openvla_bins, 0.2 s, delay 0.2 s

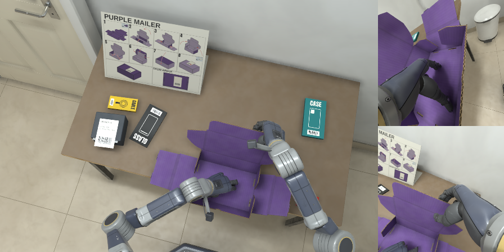R 224 36 1276, -32 21 92, 27 -92 30, 27, tips 15 24 124, 24 67 126, 6 66 126, -10 40 66, -21 39 60. L 120 254 1478, -1 31 95, -94 32 -11, 96, tips 13 16 120, 24 -106 124, 8 -108 124, -10 -40 66, -21 -39 60. Base. Camera 2279, -1 -32 -95

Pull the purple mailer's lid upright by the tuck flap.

121 151 119 128 128 128 55 128 130 128 128 128 128 128 130 128 128 128 128 128 128 128 128 128 128 128 128 129 255 128 127 129 128 128 128 128 128 128 128 128 128 128 128 128 128 128 128
